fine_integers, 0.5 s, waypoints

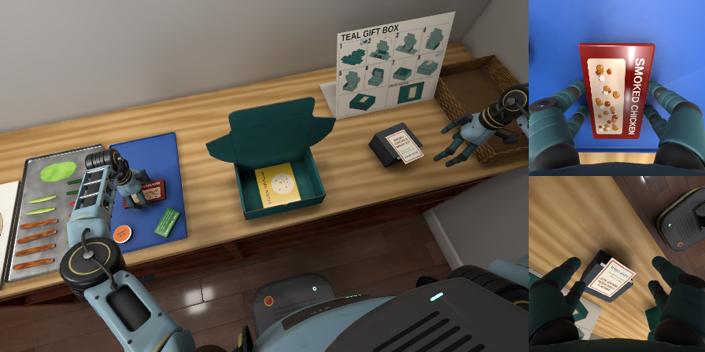R 431 -505 1022, 9 11 -99, -76 66 1, 90, tips 18 -53 131, 19 52 131, -19 53 131, -19 -53 131. L 575 450 879, 0 0 -100, 100 0 0, 73, tips 19 44 131, 19 -45 131, -19 -45 131, -19 45 131. Base. Camera 171 106 1681, 41 -8 -91, -24 -97 -2
43064,-50537,102159,-12511,27448,972,8953,1849,-5324,13099,1857,5250,13130,-1857,5269,13127,-1857,-5302,13089,57467,45023,87861,22142,22249,-28,7262,1859,4388,13083,1857,-4493,13096,-1857,-4515,13101,-1857,4539,13095,0,0,0

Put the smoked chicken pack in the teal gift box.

43057,-50552,102154,-12517,27460,958,8974,1849,-5362,13089,1857,5283,13125,-1857,5245,13114,-1857,-5310,13082,57506,44950,89204,22142,22249,-26,5391,1859,3209,13083,1857,-2733,13004,-1857,-2809,13096,-1857,2784,13103,4,8,-2
